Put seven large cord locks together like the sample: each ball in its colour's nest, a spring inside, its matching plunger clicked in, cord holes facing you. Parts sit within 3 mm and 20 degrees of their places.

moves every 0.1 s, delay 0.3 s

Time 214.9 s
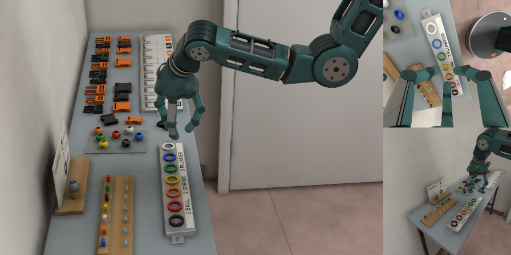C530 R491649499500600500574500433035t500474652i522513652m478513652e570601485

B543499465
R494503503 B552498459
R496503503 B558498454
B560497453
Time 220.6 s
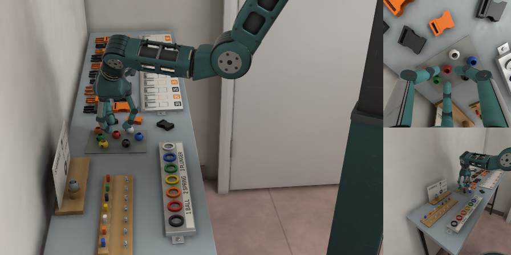C530 R449671541500600500550500414036t500474653i522513653m478513653e522610513

R500507500t500505500i495497500m505497500
Rt500505500i495497500m505497500
Rt500501499i498499499m502499499
Rt500504497i493496496m506496496
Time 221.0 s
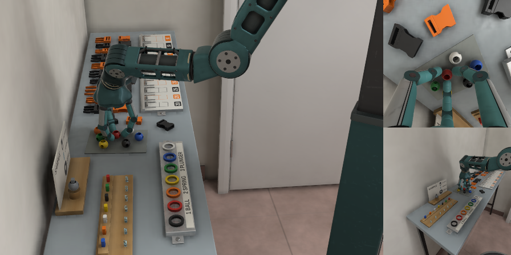C530 R449678541500600500550500413024t500479653i518510653m482510653e521609513

R500500500t500507496i491495494m509495494
R499493500i491495495m508495495
R501486498t500506498m508495496
R506479489500498500500
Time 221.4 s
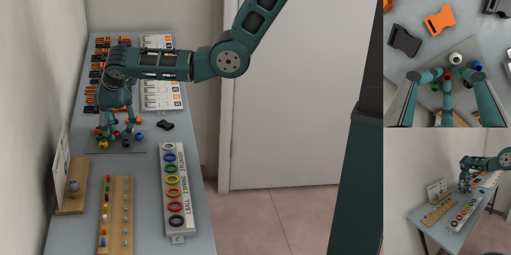C530 R449678541500600500550500413020t500481652i516509653m484509653e521609513

R512477478500495500500
R520483464500493500500
R526492452500492500500
R530497446500491499500
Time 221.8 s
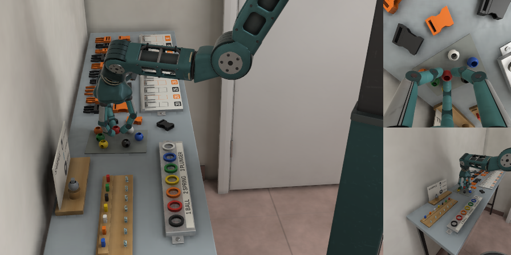C530 R449673540500600500551500414019t500481652i515509652m485509652e523611512

R530499446499491499500
R530501446499491500500
R530501446499491500500
R530501446499491499500
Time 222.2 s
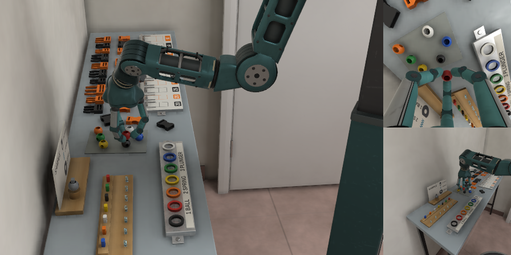C530 R460668521500600501561501420019t500481652i515509652m485509652e536615506

R529500445499492499500
R529500445500492499500
R529501446499491500500
R527503448499491500500
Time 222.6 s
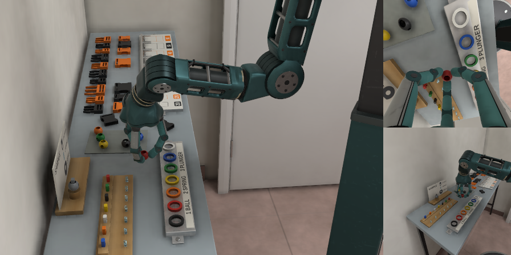C530 R473668498500600500571501429019t500481652i515509652m485509652e548617503

R525507453499492499500
R517511468499495499500
R509513482499497499500
R503510492
